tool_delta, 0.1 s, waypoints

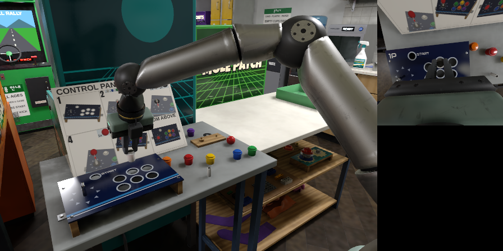R -170 330 635, -17 94 30, 85 -1 52, 17. Base. Camera 456, 0 38 92, 100 1 0

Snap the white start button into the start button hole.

R511451504504501491483 B500500500
